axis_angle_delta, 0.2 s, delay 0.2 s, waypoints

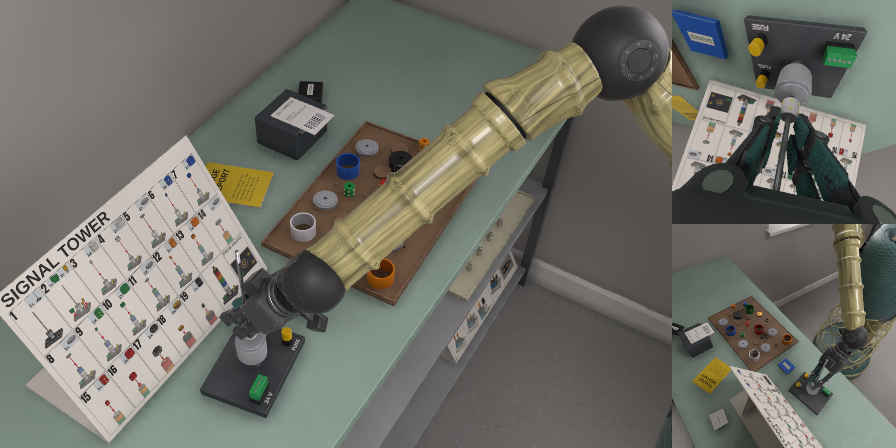R 816 249 140, 60 1 -80, -1 100 1, 20. Base. Camera 307 757 1122, 37 -57 -74, -84 -54 0

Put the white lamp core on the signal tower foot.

position: 0.0 0.1 -0.4; rotation: -0.37 0.63 0.68 0.7; gripper: 1.1
base: 0.1 0.0 0.0
